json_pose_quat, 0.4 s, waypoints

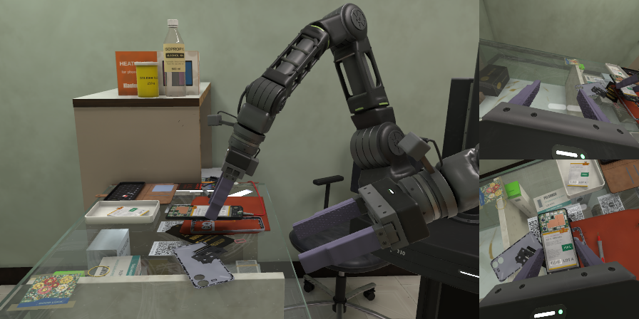R 452 -389 63, 29 -31 -91, -74 -67 -1, 72. L 581 -68 127, 58 -70 -42, -77 -64 0, 85. Camera 1002 197 367, -71 -66 -24, -68 73 0
{"right": {"position": [0.452, -0.389, 0.063], "rotation": [0.085, 0.891, -0.398, 0.200], "gripper": 0.072}, "left": {"position": [0.581, -0.068, 0.127], "rotation": [0.229, 0.763, -0.359, 0.486], "gripper": 0.085}}

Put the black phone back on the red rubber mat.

{"right": {"position": [0.336, -0.447, 0.062], "rotation": [0.088, 0.896, -0.387, 0.198], "gripper": 0.058}, "left": {"position": [0.581, -0.068, 0.128]}}
